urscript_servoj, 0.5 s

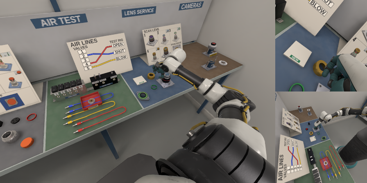R joints 5 67 102 54 -63 22, 472 -522 987, 1 -1 -100, 99 -16 1, 23, tips 15 21 109, 16 74 112, 6 43 71, -10 40 63, -21 39 57. Torso joints 375. Base. Head -36 46. Camera 66 -53 1477, 55 -41 -73, -59 -81 1
servoj([0.0836, 1.1608, 1.7770, 0.9342, -1.1002, 0.3896])
rq_move(194)
set_thumb([0.015, 0.021, 0.109])
set_index([0.016, 0.074, 0.112])
set_middle([0.006, 0.043, 0.071])
set_ring([-0.010, 0.040, 0.063])
set_little([-0.021, 0.039, 0.057])
set_torso([0.375])
set_base([0.000, 0.000, 0.0000])
set_head([-0.6274, 0.8016])

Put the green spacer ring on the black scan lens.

servoj([0.1424, 1.0647, 1.6387, 1.1750, -1.0778, -0.1744])
rq_move(203)
set_thumb([0.015, 0.023, 0.108])
set_index([0.016, 0.070, 0.110])
set_middle([0.006, 0.043, 0.070])
set_ring([-0.010, 0.040, 0.062])
set_little([-0.020, 0.039, 0.057])
set_base([0.000, 0.000, 0.0004])
